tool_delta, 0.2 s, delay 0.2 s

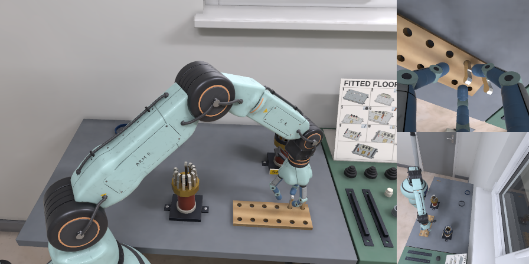R 277 827 726, 0 100 0, 100 0 -7, 37, tips 0 -31 146, 21 12 148, -21 12 147. Base. Camera 1755, 0 62 79, 100 1 0

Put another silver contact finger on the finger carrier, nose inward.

R500500500500500500492t500497500i493496501m507496501 B500500500
